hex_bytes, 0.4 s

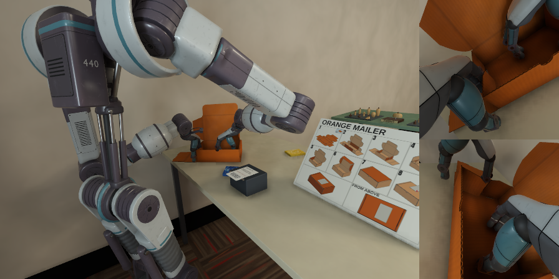R 61 459 1191, 0 100 1, -76 -1 64, 76, tips 22 8 153, 30 104 154, 6 105 154. L -119 448 1160, -1 100 0, -19 0 -98, 68, tips 21 -14 153, 30 -102 154, 6 -102 155. Base. Camera 481, -3 29 96, 100 9 0

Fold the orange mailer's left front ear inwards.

8008008008008008006148008008008008008008008008009038157EF8008008009E280D70D7E67FB8A57F380085C7F4800800800
